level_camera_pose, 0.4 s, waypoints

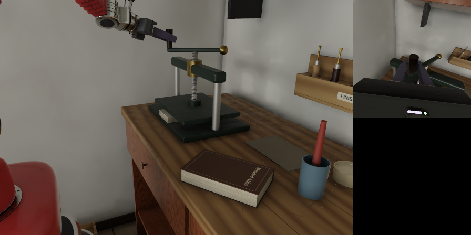R -27 97 1126, 73 35 59, 64 -1 -77, 33. Camera 429, 0 35 94, 100 1 0
R493524531573535559564499423033

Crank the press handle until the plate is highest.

R497524534573535559563500422034
